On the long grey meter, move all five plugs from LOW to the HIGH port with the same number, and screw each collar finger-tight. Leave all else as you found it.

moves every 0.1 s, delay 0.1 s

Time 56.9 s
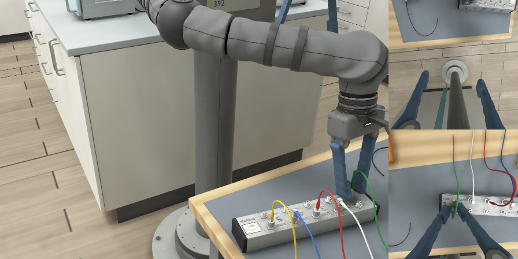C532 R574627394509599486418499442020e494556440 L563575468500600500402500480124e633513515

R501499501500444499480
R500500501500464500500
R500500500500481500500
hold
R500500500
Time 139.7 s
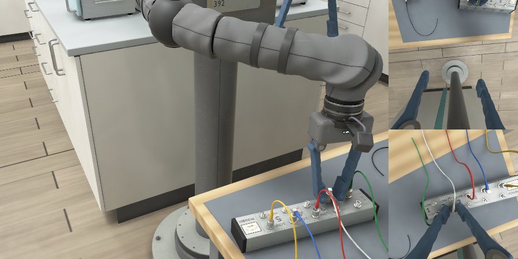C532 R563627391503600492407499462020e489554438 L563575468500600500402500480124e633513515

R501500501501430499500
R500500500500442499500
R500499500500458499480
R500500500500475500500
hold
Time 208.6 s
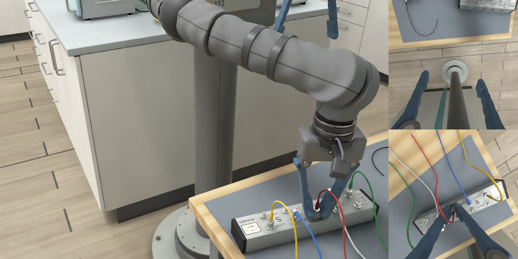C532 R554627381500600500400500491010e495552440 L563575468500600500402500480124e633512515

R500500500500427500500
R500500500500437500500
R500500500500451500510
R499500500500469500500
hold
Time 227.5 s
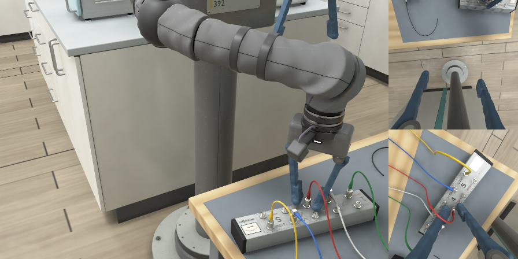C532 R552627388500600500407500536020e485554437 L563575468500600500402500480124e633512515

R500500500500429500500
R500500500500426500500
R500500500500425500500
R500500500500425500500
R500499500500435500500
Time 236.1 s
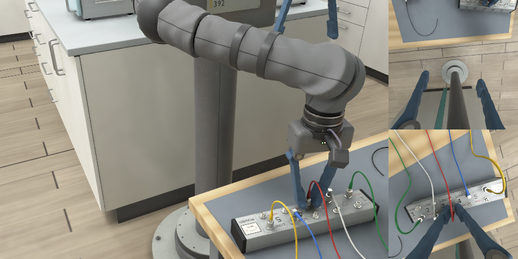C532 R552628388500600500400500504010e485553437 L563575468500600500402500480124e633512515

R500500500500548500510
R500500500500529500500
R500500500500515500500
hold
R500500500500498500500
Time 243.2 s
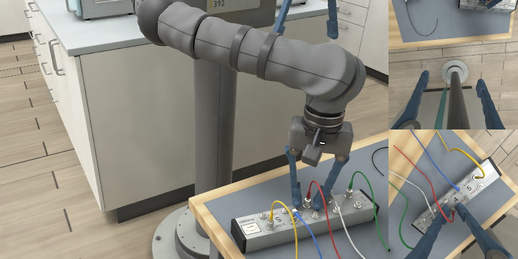C532 R552628388500600500400500507020e485553437 L563575468500600500402500480124e633512515

R500500500500425500500
R500500500500425500500
R500500500500427500500
R500500500500438500500
R500500500500453500480
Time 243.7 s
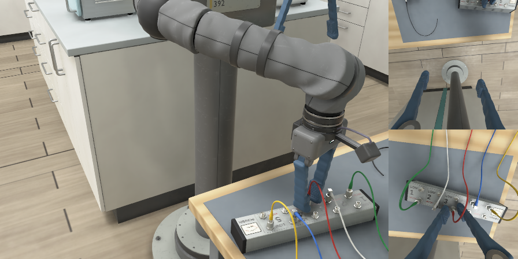C532 R552628388500600500432500427020e485550437 L563575468500600500402500480124e633512515

R500500500500471500500
hold
hold
hold
hold
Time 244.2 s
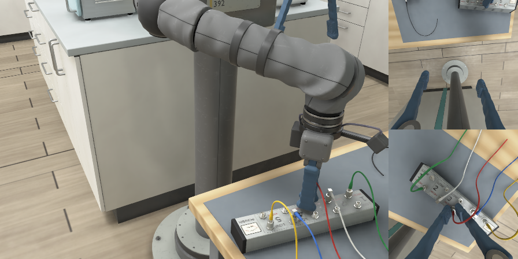C532 R552628388500600500460500408010e485549437 L563575468500600500402500480124e633512515

R500500500500503500500
R500500500500519500500
R500500500500538500500
R500500500500557500500
R500500500500567500500e500509500
R500500500500572500500
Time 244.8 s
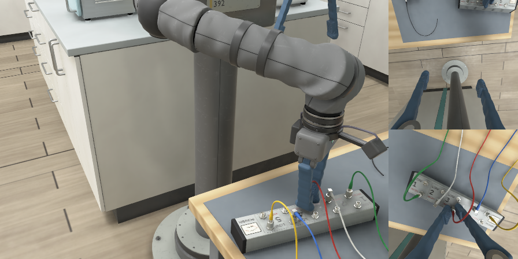C532 R552628388500600500434500425010e485550437 L563575468500600500402500480124e633512515

R500500500500574500500
R500500500500575499500
R500500500500573499500
R500500500500562500500
R500500500501548500510
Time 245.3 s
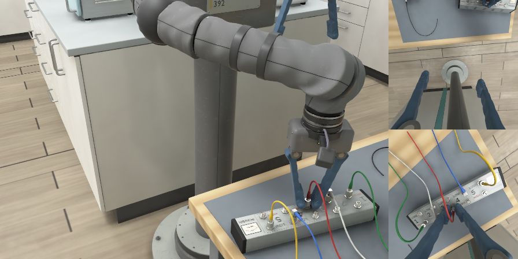C532 R552628388500600499403500523010e484554437 L563575468500600500402500480124e633512515

R500500500500529500500
hold
hold
hold
hold
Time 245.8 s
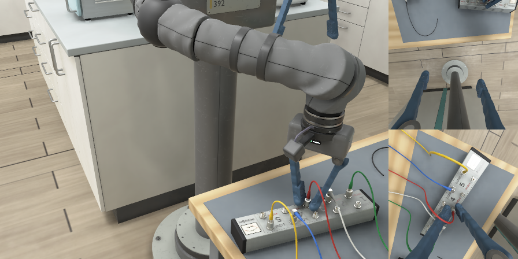C532 R552628388500600500416500554019e485554437 L563575468500600500402500480124e633512515

R500500499500497500500
R500500499500481500500
R500500499500462500500
R500500500500444500500
R501500500500433500500
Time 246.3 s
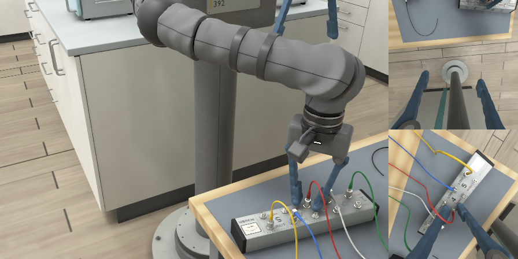C532 R552628388500600500406500533020e485553437 L563575468500600500402500480124e633512515

R500500500500428500500
R500500500500425500500
R500500500500425500500
R500499500500427500500
R500500500500438500500
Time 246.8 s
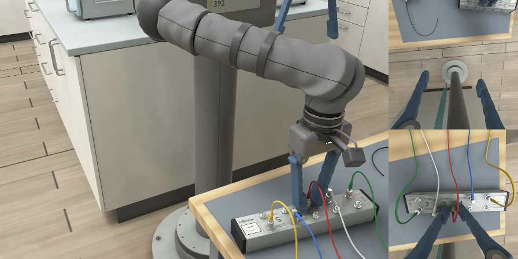C532 R552628388500600500419500441020e485551437 L563575468500600500402500480124e633512515

R500500500500453500480
R500500500500471500500
hold
hold
hold
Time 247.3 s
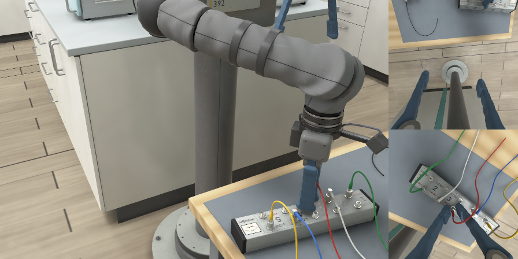C532 R552628388500600500459500409011e485549437 L563575468500600500402500480124e633512515

hold
hold
hold
R500500500500519500500
R500500500500539500500
R500500500500558500500
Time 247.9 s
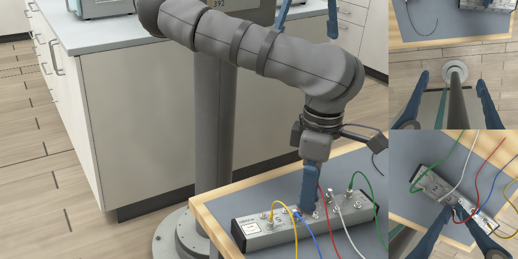C532 R552628388500600500447500415010e485550437 L563575468500600500402500480124e633512515

R500500500500568500500e500509500
R500500500500572500500
R500500500500574500500
R500500500500575500500
R500500500500573500500
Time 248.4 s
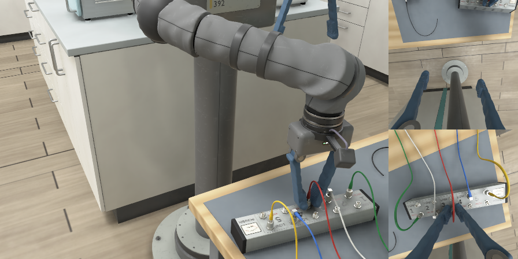C532 R552628388500600500401500484010e485552437 L563575468500600500402500480124e633512515

R500500500500562500500
R500500500500547499510
R500500500500529499500
hold
R500500500500506500500
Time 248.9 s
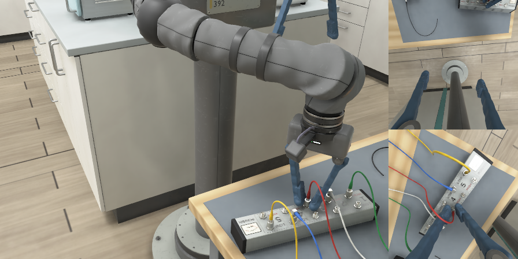C532 R552628388500600500415500553013e484554437 L563575468500600500402500480124e633512515

hold
hold
R500501499500497500500
R500501499500480500500
R500501499500461500500
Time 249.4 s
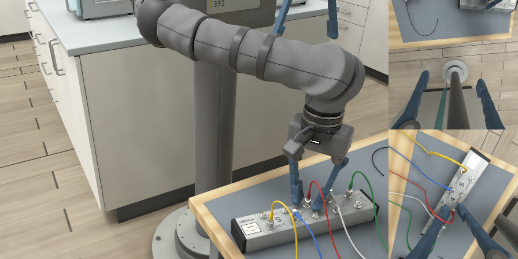C532 R552628388500600500414500550020e484554437 L563575468500600500402500480124e633512515

R500500500500443500500
R500500500500433500500
R500499500500428500500
R500500500500426500500
R500500500500425500500
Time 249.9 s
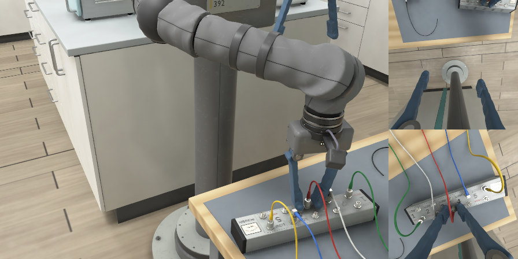C532 R552628388500600500405500468020e485552437 L563575468500600500402500480124e633512515

R500500500500427500500
R500500500500438500500
R500500500500453500480
R500500500500471500500
hold
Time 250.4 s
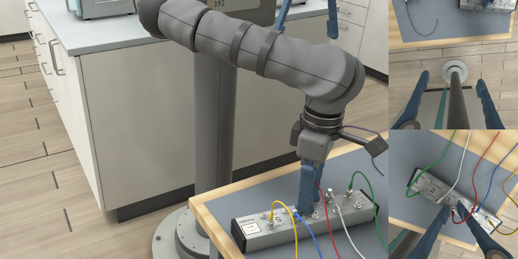C532 R551628388500600500456500410021e485550437 L563575468500600500402500480124e633512515

hold
R501500500
hold
R500500500500503500500
R500500500500519500500
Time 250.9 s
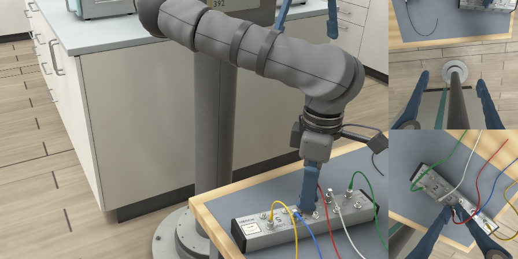C532 R552628388500600500460500408010e485550437 L563575468500600500402500480124e633512515

R500500500500538500500
R500500500500557500500
R500500500500567500500e499508500
R500500500500573500500e500509500
R500500500500574500500e500509500
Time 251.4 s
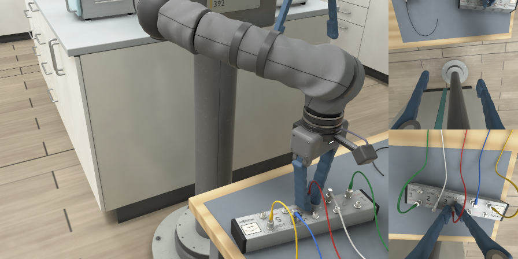C532 R552628388500600500411500455010e485552437 L563575468500600500402500480124e633512515

R500500500500575500500e500508501
R500500499500573500500
R500500499500562500500
R500500499500548500510
R500500499500529500500
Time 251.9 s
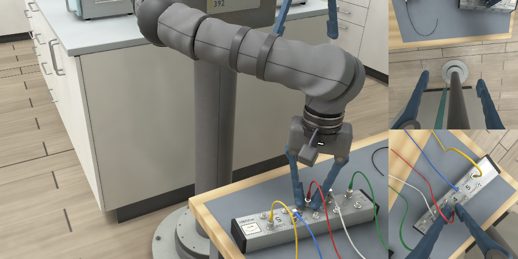C532 R552628388500600500410500543010e485554437 L563575468500600500402500480124e633512515

hold
hold
hold
R500500500500500500500
R500500499500497500500
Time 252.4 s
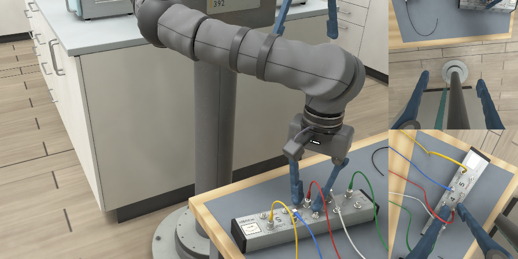C532 R552628388500600500416500554020e485555437 L563575468500600500402500480124e633512515

R500500499500481500500
R500500499500461500500
R500500500500443500500
R500500501500432500500
R500500501500427500500
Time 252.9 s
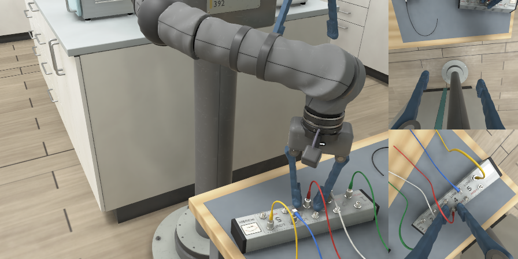C532 R552628388500600500400500507020e485553437 L563575468500600500402500480124e633512515

R500501500500426500500
R500500500500425500500
R500500500500427500500
R500500500500438500500
R500500500500453500480
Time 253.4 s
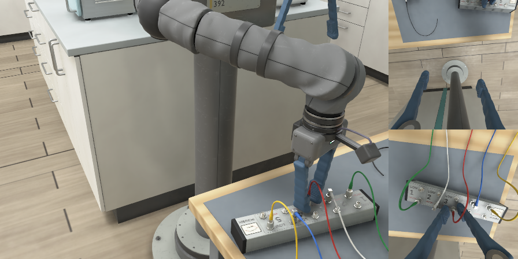C532 R552628388500600500432500427020e485551437 L563575468500600500402500480124e633512515

R500500500500471500500
hold
hold
R500500499
hold
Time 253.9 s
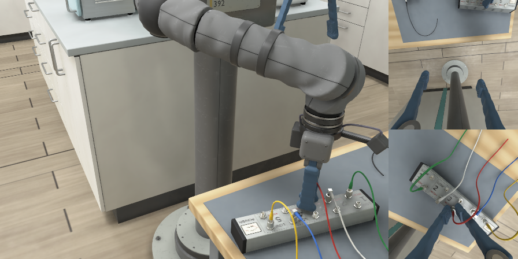C532 R552628388500600500460500408010e485549437 L563575468500600500402500480124e633512515

R500500500500503500500
R500500500500519500500
R500500499500538500500
R500500499500557500500
R500500499500567500500
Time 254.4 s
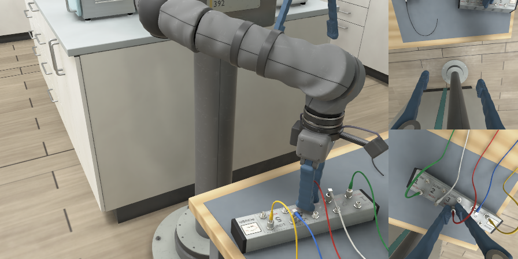C532 R552628388500600500435500424010e485550437 L563575468500600500402500480124e633512515

R500500500500572500500e498509500
R499500500500572500500
R500500500500567500500
R500500500500560500500
R500500500500550500500
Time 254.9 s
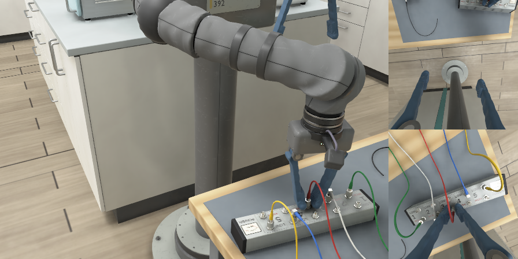C532 R552628388500600500400500499011e485553437 L563575468500600500402500480124e633512515

R500500500500542500500
R500500500500534500500
R500500500500527500500
R500500500500519500500
hold
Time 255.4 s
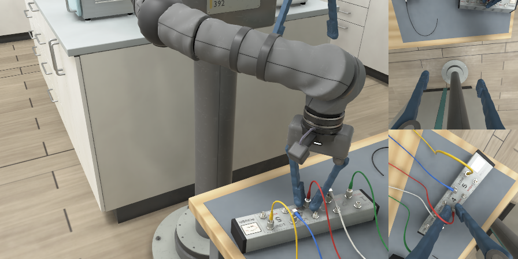C532 R552628388500600500412500548010e485554437 L563575468500600500402500480124e633512515

R500500500500505500500
hold
hold
hold
R500500500500500500511
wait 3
